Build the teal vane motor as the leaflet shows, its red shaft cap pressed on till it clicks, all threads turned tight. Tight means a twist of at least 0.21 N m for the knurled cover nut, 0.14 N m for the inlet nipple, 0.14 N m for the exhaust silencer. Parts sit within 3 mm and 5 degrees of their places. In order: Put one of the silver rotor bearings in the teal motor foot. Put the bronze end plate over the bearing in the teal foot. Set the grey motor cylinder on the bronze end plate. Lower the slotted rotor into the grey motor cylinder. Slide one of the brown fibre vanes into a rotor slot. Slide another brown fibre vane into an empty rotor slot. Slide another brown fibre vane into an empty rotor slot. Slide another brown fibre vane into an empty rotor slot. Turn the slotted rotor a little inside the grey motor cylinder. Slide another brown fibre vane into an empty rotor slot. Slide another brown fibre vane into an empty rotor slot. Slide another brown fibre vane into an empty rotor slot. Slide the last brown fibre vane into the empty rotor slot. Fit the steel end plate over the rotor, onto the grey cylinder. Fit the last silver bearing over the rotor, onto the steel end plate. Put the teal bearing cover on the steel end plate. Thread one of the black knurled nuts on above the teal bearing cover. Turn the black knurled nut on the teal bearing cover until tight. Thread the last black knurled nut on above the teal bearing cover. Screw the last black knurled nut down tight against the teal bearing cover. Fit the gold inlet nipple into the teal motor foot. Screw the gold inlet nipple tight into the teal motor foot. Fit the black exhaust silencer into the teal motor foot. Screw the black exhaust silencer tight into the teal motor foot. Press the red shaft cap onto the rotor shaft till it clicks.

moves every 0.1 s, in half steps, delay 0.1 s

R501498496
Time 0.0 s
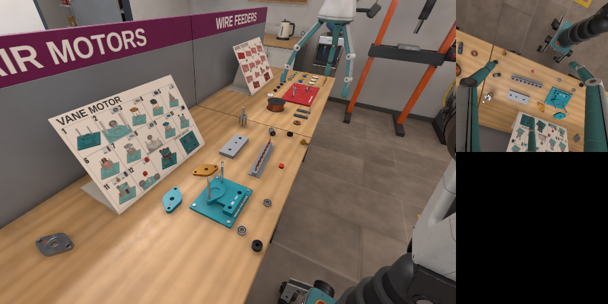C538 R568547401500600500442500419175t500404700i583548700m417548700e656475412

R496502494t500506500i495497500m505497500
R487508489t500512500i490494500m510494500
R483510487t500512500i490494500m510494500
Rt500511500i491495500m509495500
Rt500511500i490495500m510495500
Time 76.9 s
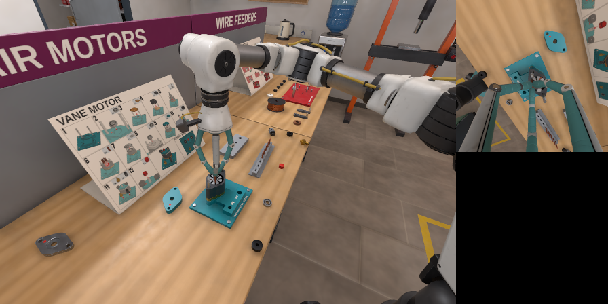C538 R497598358500600500489500599000t500495699i507503699m495503699e561539417

hold
Rt500503499i491498497
hold
R503498497
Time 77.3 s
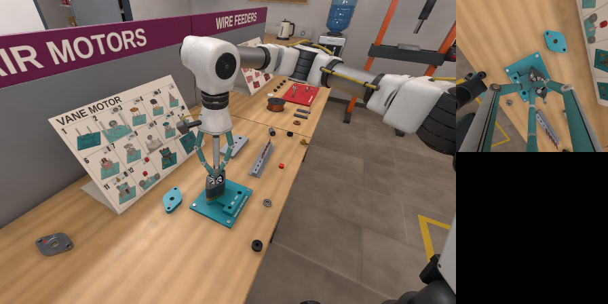C538 R497598358500600500489500599000t500495699i507504699m495503699e562540417

R506500496504500501500
R506500496507502505500
R506502496507502505500
hold
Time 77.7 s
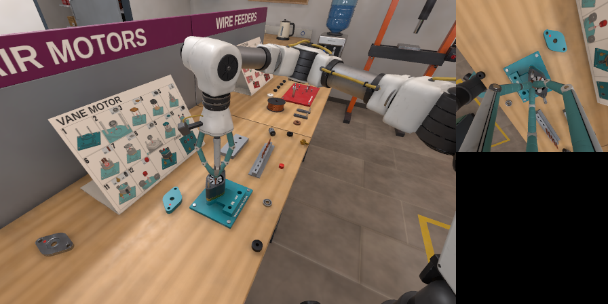C538 R498599358499600502490498599000t500495699i506504699m495503699e562540417

R503502497
R501504496502500501500
R501506496e502494501
R501506496e502494501
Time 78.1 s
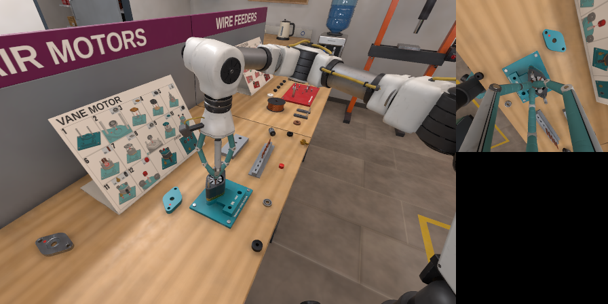C538 R498600358498600503490496599000t500495699i506504699m495503699e562540417

Re502498501
R503500499
hold
hold
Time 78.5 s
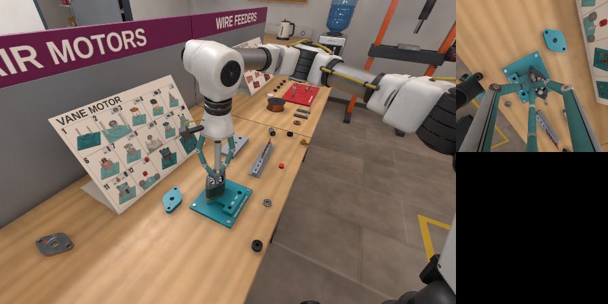C538 R498601358498600504490496599000t500495699i506504699m495503699e561539417

Rt500502500m509498497
hold
hold
R501506498t500502499
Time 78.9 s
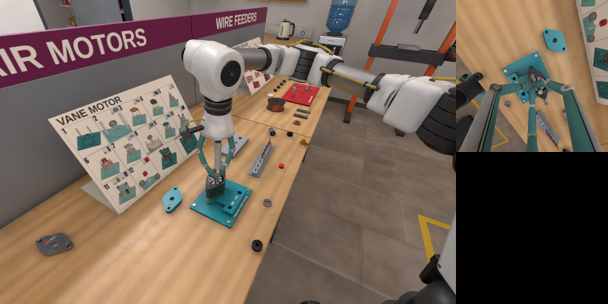C538 R498601358498600504490496599000t500494700i507504699m495504700e562539417

R501514498
R503520499
R503522499
R503522499
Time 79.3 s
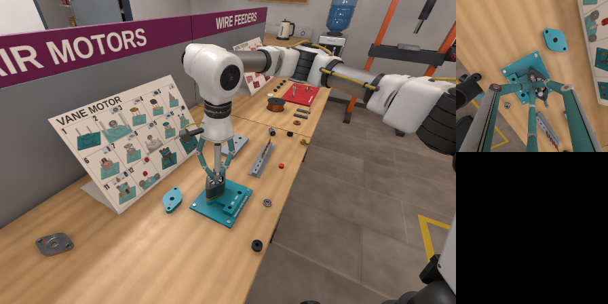C538 R498603358498600504490496599000t500494699i507504699m495504700e562540417

R503522499
hold
Ri493498498m507498498
Rt500501500i498500499m502499499
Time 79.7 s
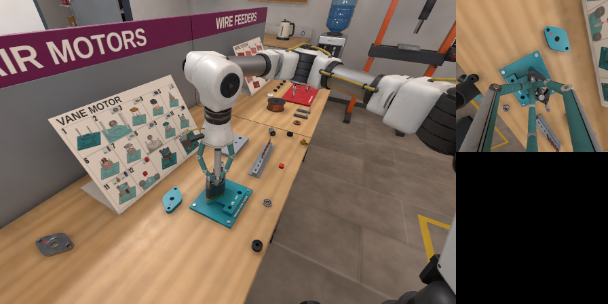C538 R498606358498600504490496599000t500494699i507504699m495504700e562541417

R501500496t500499500i501500500m499500500
Ri501501500m499501500
Rt500498500i501501500m499501500
Rt500497500i502502500m498502500
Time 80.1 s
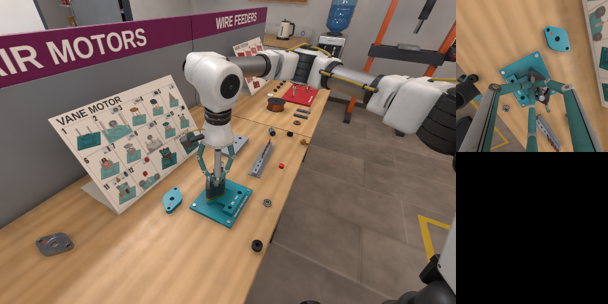C538 R498607358498600504490496599003t500493699i508504700m493504700e562541417

Rt500494500i505503500m495503500
Rt500492500i505503500m494503500
hold
hold
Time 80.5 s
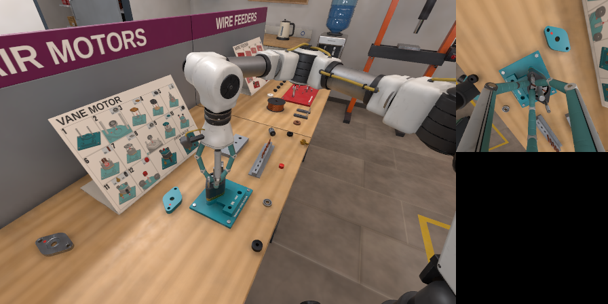C538 R498607358498600504490496599017t500486699i513507700m488507700e562541417

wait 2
R503466499
R503436499t500503500i498499500m502499500
R504416501t500504499i495497498m506497498
R512416509500502500500t500501500i498499500m501499500
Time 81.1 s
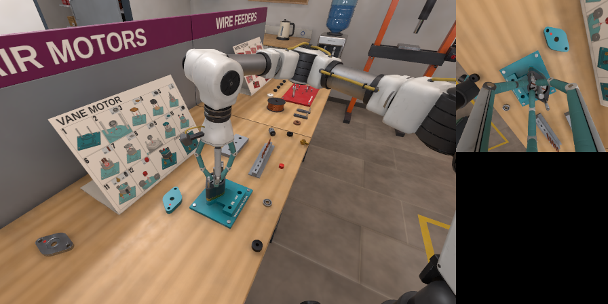C538 R498603358498600504490496599018t500485699i513508700m487508700e562540417

R536432540500510500500t500500501
R566448574498518499500t500499501
R592468606498526499500
R606486622498532499500
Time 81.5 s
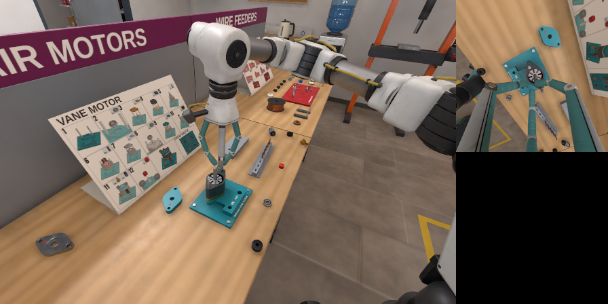C538 R501592363498600503494497600014t500486700i511507699m488507700e567537420

R610504627496540499500
R611516626496544499500
R609528625497544497500
R606538622499542497500
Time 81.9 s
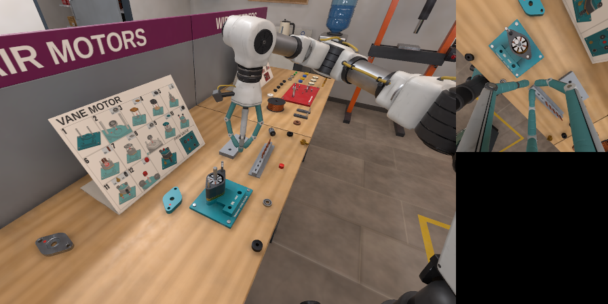C538 R518592383498600502513499599014t500486700i511507700m488507700e591539430

R600552615499538497500
R589562602499532497500
R569566578498524499500
R547562550e576508497
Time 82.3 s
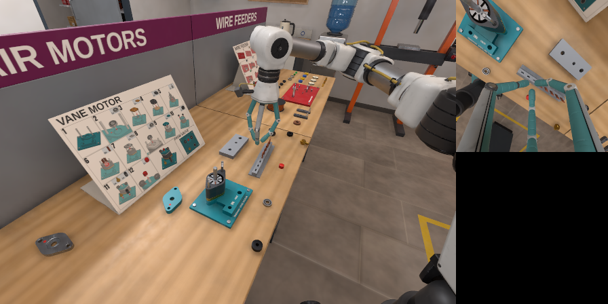C538 R533599402499600500534500594014t500486700i511507700m488507700e616541433

R526544527500508500500
hold
hold
hold
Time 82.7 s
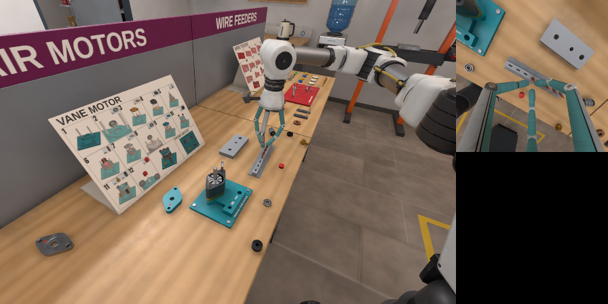C538 R539607408500600500540500591014t500486700i511507700m488507700e625542432

hold
R503508497
R503518497
R503528497
R501532498
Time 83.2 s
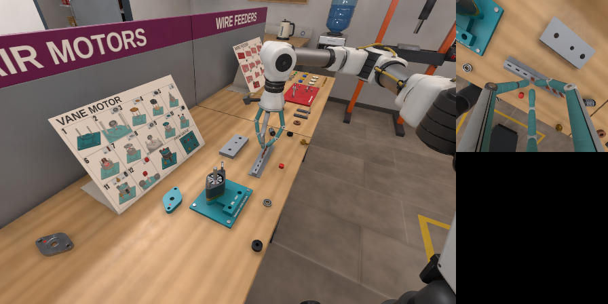C538 R540609409500600500541500591014t500486700i511507700m488507700e625542432

R501534498
R501534498
R503530499
R503524497t500504500i498499500m503498500
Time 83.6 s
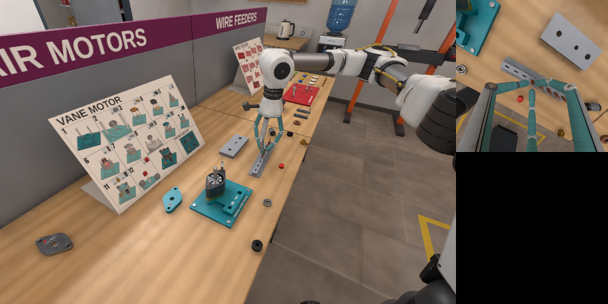C538 R539615409500600500541500591014t500486700i511507700m488507700e625542432

R503514497t500506500i496497500m505497500
R501506496t500506500i496497500m505497500
R501502498t500506500i496497500m505497500
Rt500506500i495498500m505497500
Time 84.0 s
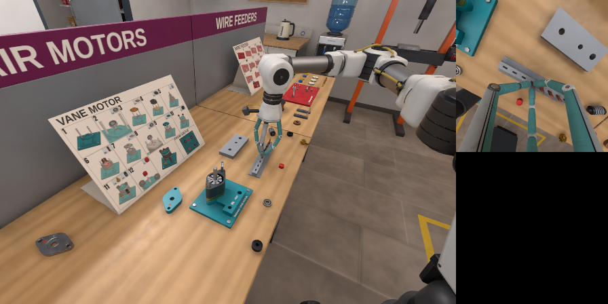C538 R540618409500600500541500591004t500492700i508504700m493504700e626542432

Rt500502499i498499499m502499499
Rt500505497i493497497m507496496
Rt500506497i492496496m508495496
Ri493496497m508496497
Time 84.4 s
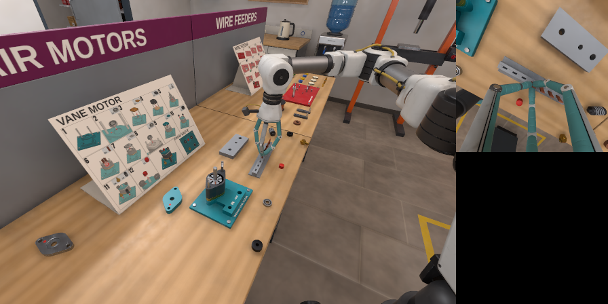C538 R539618409500600500541500591001t500494700i507504700m494503700e625542432

hold
hold
R501468496
R501436496500498500500
R495406490500488500500
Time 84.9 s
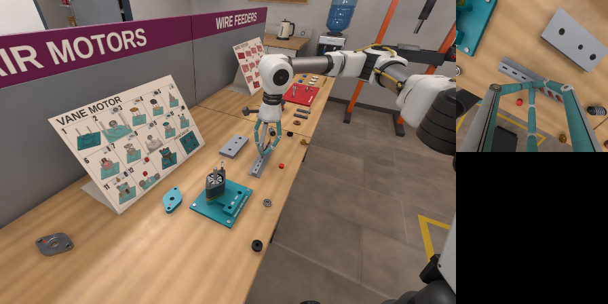C538 R540618409500600500541500591000t500495699i507503699m494503700e626542432

R488392481500472500500
R467388457501442498500
R448392433501412498500
R432404414501386498500
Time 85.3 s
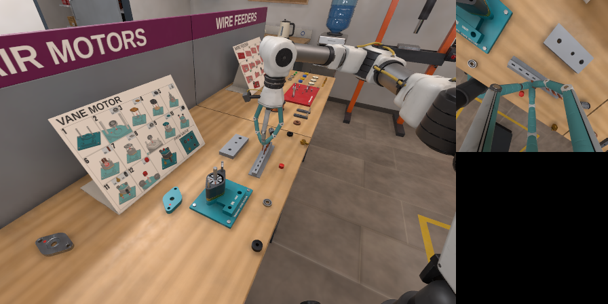C538 R538603406500600500529500596000t500495699i507503699m494503700e622541432

R425422405500368500500
R425438405500360500500
R425450405500354500500e382480485
R424460402500354500500e381476476
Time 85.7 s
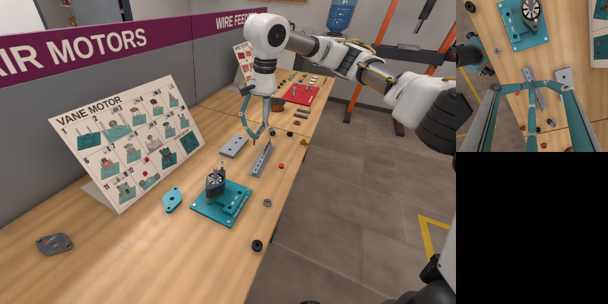C538 R527590393500600500464500593000t500495699i507503699m494503700e602540432

R421468399500354500500e385476471
R416478393500362500500e379482463
R413486392499374502500e378488454
R422500402499398502500e397494456
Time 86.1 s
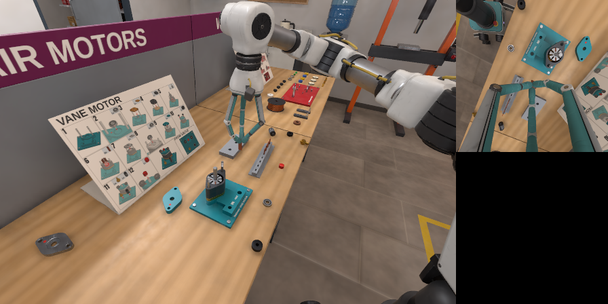C538 R514584378501600500409500541000t500495699i507503699m494503700e582537427

R438514421499424502500e424502465
R464544448500454500500e458510480
R482568474500476500500e487526495
R494576487e503528503
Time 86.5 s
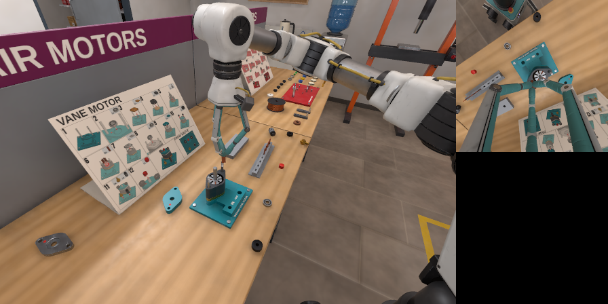C538 R503586364500600500400501494000t500495699i507503699m494503700e567536420

R500568496499496502500
R501544496
Ri492497497
hold
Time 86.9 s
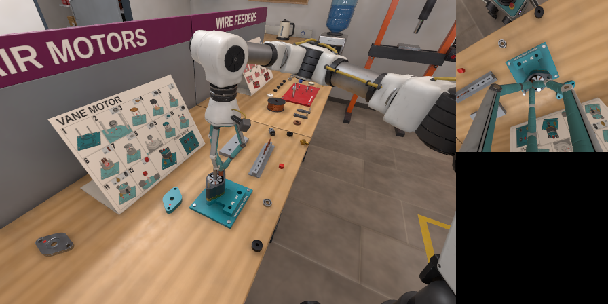C538 R502597363500600500401500489000t500495699i507503699m494503700e567539421

hold
hold
R503498499
hold
R504500500500500506500
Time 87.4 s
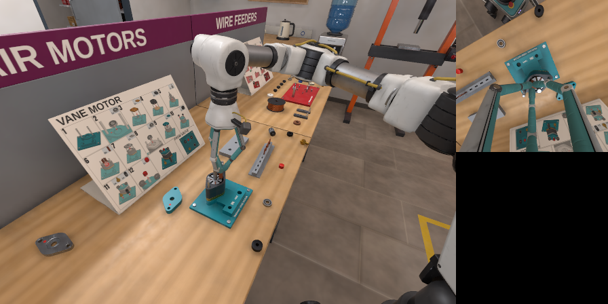C538 R502598363500600500401500489000t500495699i506504699m494503700e568540421

R506500500500498511500
R506502500t500504499m509497497
R504502500
R503504499
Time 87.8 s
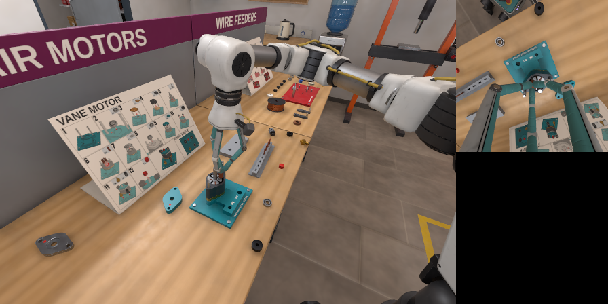C538 R502599364496600500401496489000t500495699i506504699m494503700e570540422

R501504498
R503504497
R503504497
R501504496
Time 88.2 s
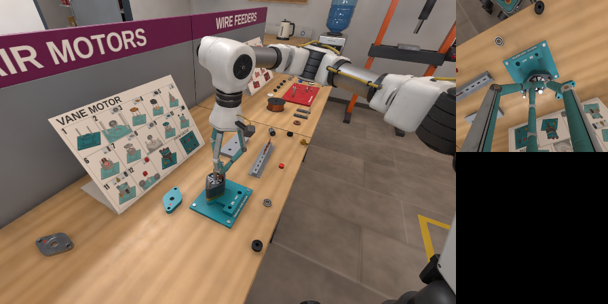C538 R502600364495600500401495488000t500495699i506504699m494504700e570541422

hold
hold
hold
R503504499
R503512499
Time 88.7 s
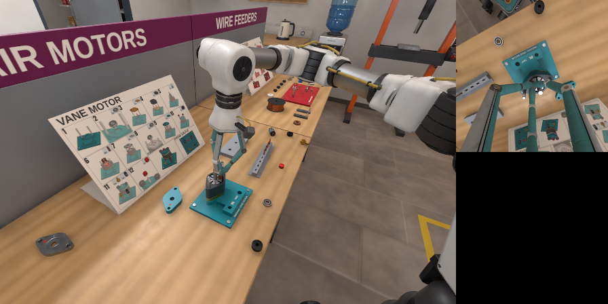C538 R502601363495600500401495488000t500495699i506504699m494504700e570541422

R501520498
R499522497
R499524497
R501522496
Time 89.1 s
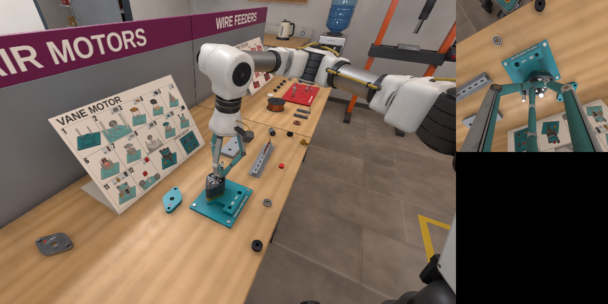C538 R502603364495600500401495488000t500495699i506504699m494504700e571542422

hold
Rt500503499i494497498m506497498
R501500498t500501499i498499499m502499499
Rt500499500i501500500m499500500
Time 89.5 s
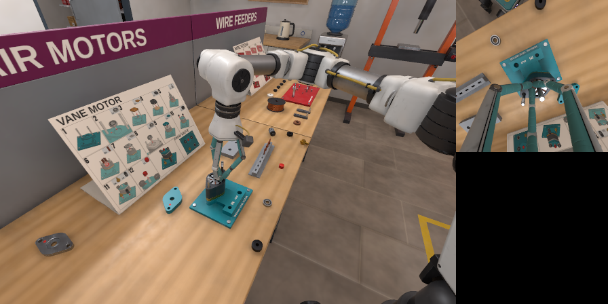C538 R502606363495600500401495488000t500495699i506504699m494504700e571543422

Rt500499500i501501500m499501500
Rt500498500i501501500m499501500
Rt500497500i502501500m498501500
Rt500493500i505503500m495503500
